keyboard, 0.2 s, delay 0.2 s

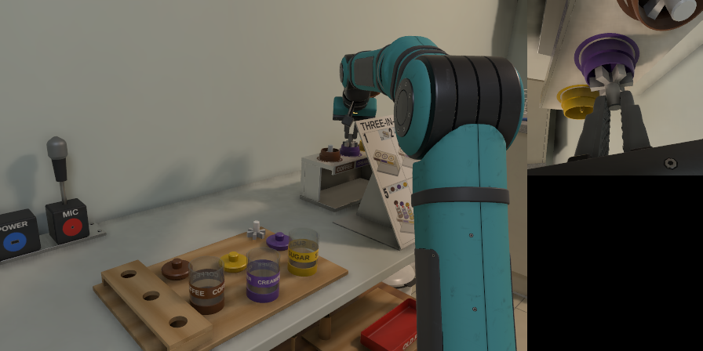R 256 243 1161, 9 82 57, -99 0 16, 12. Camera 1249, 1 31 95, 100 -2 0

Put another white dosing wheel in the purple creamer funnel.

> f5 w2 x12
